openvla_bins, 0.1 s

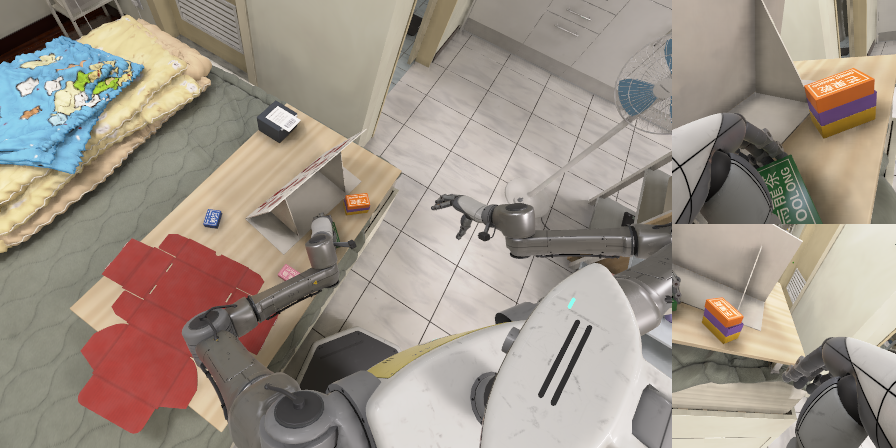R 360 -8 1025, -24 43 87, -48 -83 28, 104, tips 9 -10 133, 25 111 135, 6 113 135, -11 113 131. L -15 38 1093, 18 32 93, 25 90 -36, 85, tips 10 -1 134, 25 -102 136, 6 -102 135, -11 -102 132. Base. Camera 1140, 11 -42 -90

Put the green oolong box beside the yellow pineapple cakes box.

128 128 128 128 128 128 255 128 128 128 128 128 128 128 128 128 128 128 128 128 129 129 128 128 128 173 128 128 128 128 128 128 128 128 128 128 128 128 128 128 128
